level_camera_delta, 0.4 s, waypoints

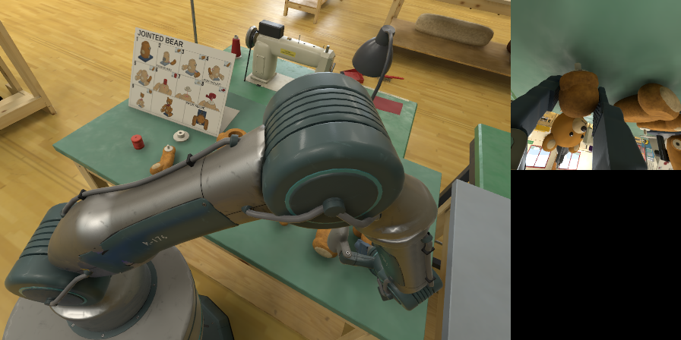R 329 653 312, 12 78 61, -98 0 19, 51. Base. Camera 1551, 5 75 66, 100 -6 0

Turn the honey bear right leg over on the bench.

R499509494487500502514 B500499500
